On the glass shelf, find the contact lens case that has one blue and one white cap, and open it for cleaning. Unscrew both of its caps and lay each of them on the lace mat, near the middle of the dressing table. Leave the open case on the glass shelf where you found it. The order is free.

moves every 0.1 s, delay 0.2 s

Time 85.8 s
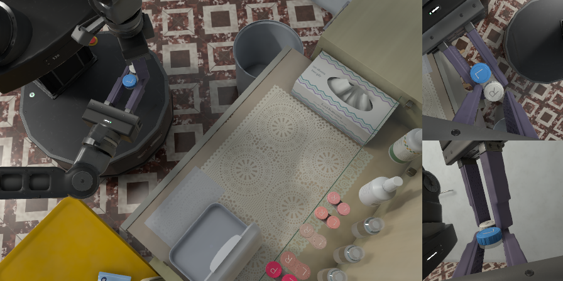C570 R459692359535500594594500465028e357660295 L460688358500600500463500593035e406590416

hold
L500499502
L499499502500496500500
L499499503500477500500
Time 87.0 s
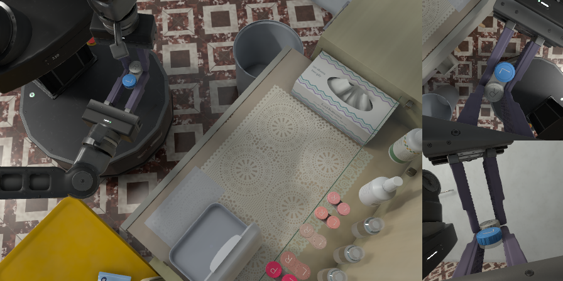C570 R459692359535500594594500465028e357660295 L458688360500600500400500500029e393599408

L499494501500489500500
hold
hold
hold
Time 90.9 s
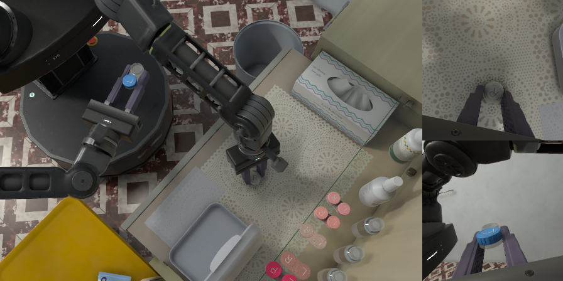C570 R459692359535500594594500465028e356660295 L526739311510598482412500453029e458651378

L500500501
hold
hold
L499500501
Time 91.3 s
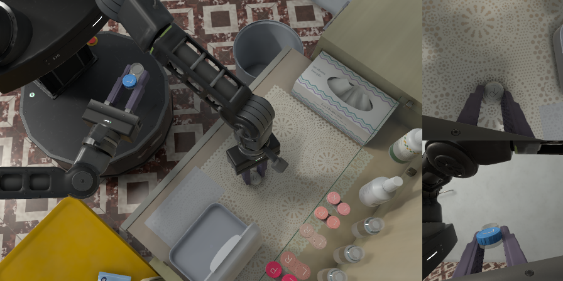C570 R459692359535500594594500465028e356660295 L526739311510598482412500453029e458651378

hold
hold
L500500502
hold
L500500501
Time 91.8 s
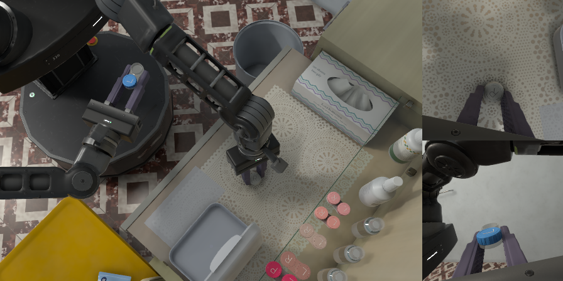C570 R459692359535500594594500465028e356660295 L526740311510598482412500453029e458652378

L500501501
hold
hold
hold
L500502501
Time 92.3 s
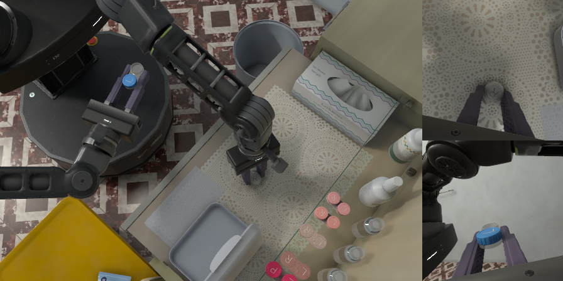C570 R459692359535500594594500465028e356660295 L526740311510598482412500453029e458652378

hold
L500499501
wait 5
L499499502
L499498502500500500510
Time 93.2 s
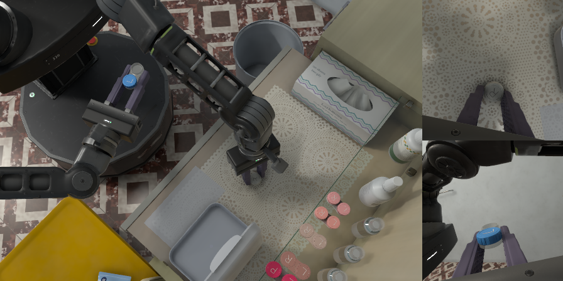C570 R459692359535500594594500465028e356660295 L526740311510598482412500453029e458652378

L500498501500500500509
L500499501
hold
L499497501
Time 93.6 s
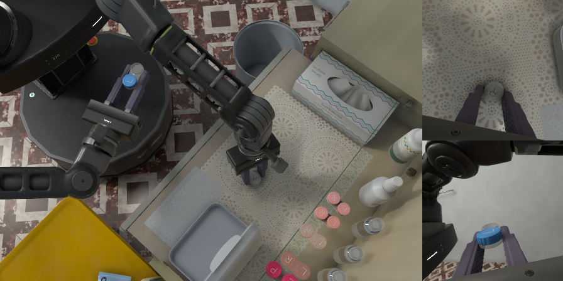C570 R459692359535500594594500465028e356660295 L526739311510598482412500453036e458652378

L499486501
L499473502500501500500
L492462506501507500500
L483456511502513499500
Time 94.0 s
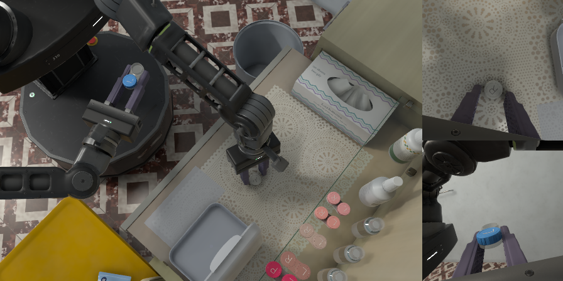C570 R459692359535500594594500465028e356660295 L526736311510598482412500453038e457650378

L474455515503519499500
L469458518503524499500
L468460518504525499500
L468460519504525499500
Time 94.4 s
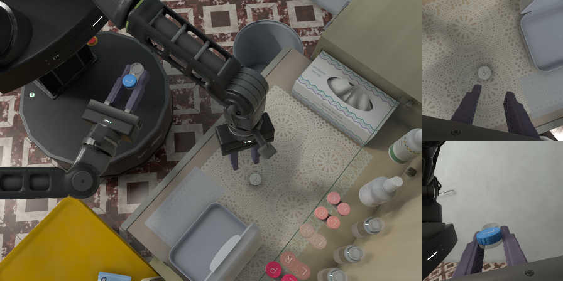C570 R459692359535500594594500465028e356660295 L517717315507598482403503475038e448635377

L468460519504525499500
L467460519505525499500
L467461519505526499500
L467464520504526499500
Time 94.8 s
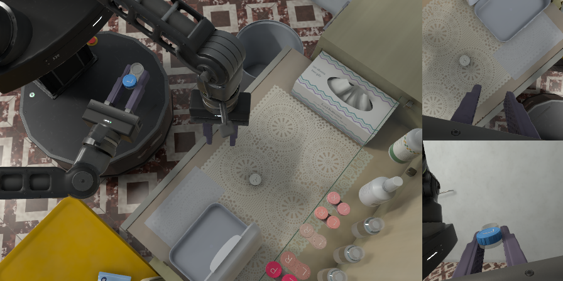C570 R459692359535500594594500465028e357660295 L503700322503599485401505513038e436619382

L465469522504525499500
L463473523504525499500
L460478523505525499500
L459484524505525499500e477479526
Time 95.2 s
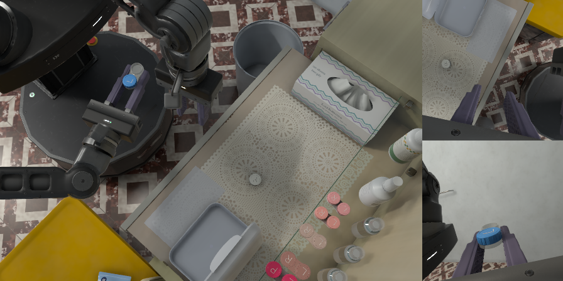C570 R459692359535500594594500465028e357660295 L488685331500599490413505550038e424606390

L456491526504525499500
L455496527504525499500
L455499527504525499500
L459503524504522499500
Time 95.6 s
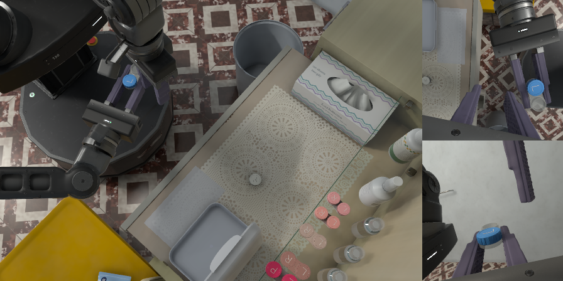C570 R459692359535500594594500465028e357660295 L469679341499600495438503578038e413596402

L473512517503515499500
L487518508502507500500
L495513504
L499504502500501500500
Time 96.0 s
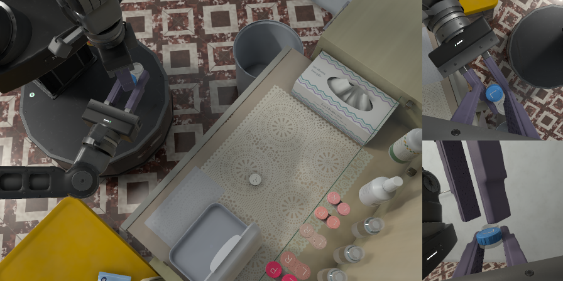C570 R459692359535500594594500465028e357660295 L454683349500600500462501593038e403592413

hold
hold
L500504501
L500509501500499500462
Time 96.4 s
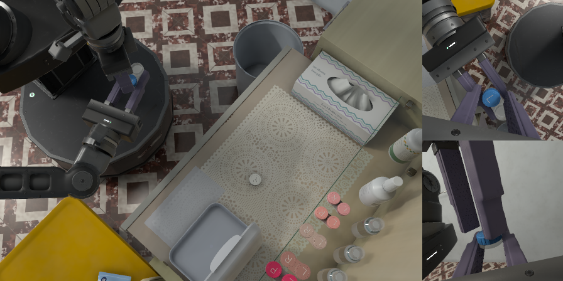C570 R459692359535500594594500465028e357660295 L454685349500600500463500593038e403592412

L500507501
hold
hold
hold
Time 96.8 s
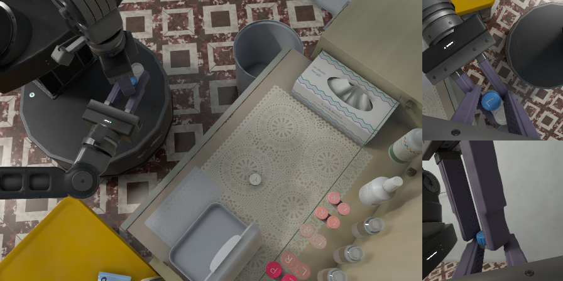C570 R459692359535500594594500465028e357660295 L454688349500600500463500593038e403593411

hold
L500499501500496500500
L501499500500477500500
L502499499500456500500
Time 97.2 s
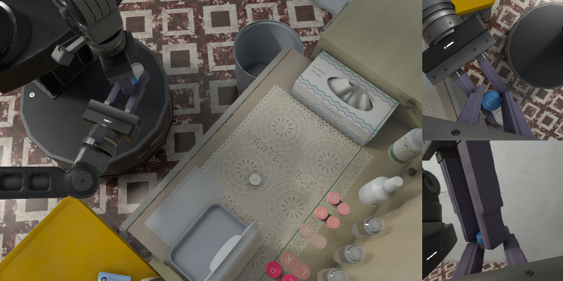C570 R459692359535500594594500465028e357660295 L454688349500600500462500592029e403593411

L503500498500446500500
L503500499500444500500e485517487
L503499500500445500500e493509492
L503499501500446500500e500503496
